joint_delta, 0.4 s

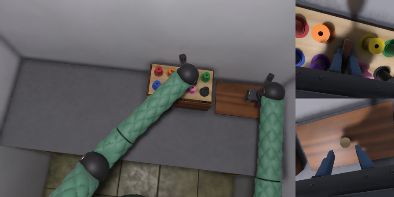R joints 11 31 6 85 29 -87 0, 734 -622 100, 21 -3 -98, -14 -99 0, 51. L joints 37 -13 -46 67 8 -89 39, 806 -275 154, 26 -3 -97, -14 -99 0, 14. Torso joints 937. Camera 363 -103 1288, 30 -1 -95, -2 -100 1

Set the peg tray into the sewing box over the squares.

R500500500499500501500500 L498501498497500505501486 T501
